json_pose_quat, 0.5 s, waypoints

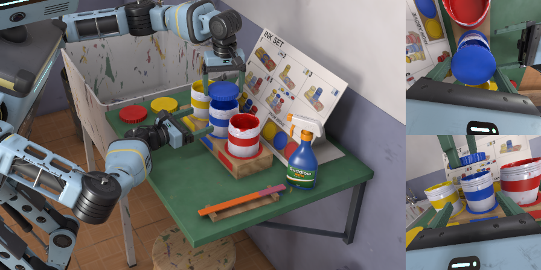R 573 101 954, 81 58 1, 58 -81 -4, 100. L 643 144 1037, -1 0 -100, -98 -21 1, 94. Base. Camera 649 -1237 1854, -4 81 -58, 100 5 0
{"right": {"position": [0.573, 0.101, 0.954], "rotation": [0.232, -0.674, -0.202, -0.672], "gripper": 0.100}, "left": {"position": [0.643, 0.144, 1.037], "rotation": [0.002, 0.778, -0.628, -0.004], "gripper": 0.094}, "base": [0.000, 0.000, 0.000]}

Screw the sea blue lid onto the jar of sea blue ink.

{"right": {"position": [0.579, 0.101, 0.954], "rotation": [0.201, -0.682, -0.187, -0.678]}, "left": {"position": [0.646, 0.138, 1.023], "rotation": [-0.001, 0.797, -0.604, -0.001], "gripper": 0.085}}
